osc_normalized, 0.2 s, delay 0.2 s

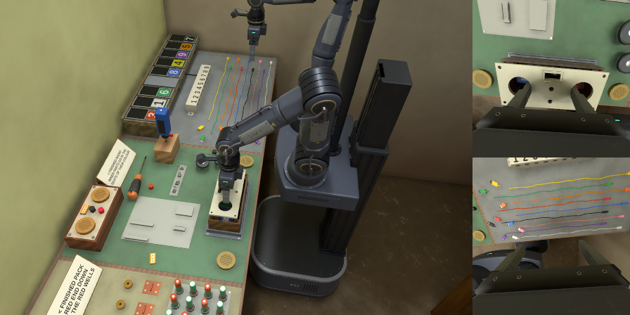R 323 -307 1093, 0 0 -100, 0 -100 0, 110. L 317 307 922, 1 0 -100, 2 -100 0, 78. Base. Camera 177 1069 1890, 10 -68 -72, -99 -17 2

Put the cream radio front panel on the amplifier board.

[0.000, 0.000, 0.000, 0.000, 0.000, 0.000, -1.00, -0.003, -0.003, -0.001, 0.000, 0.000, 0.000, -0.24, 0.000, 0.000, 0.000]
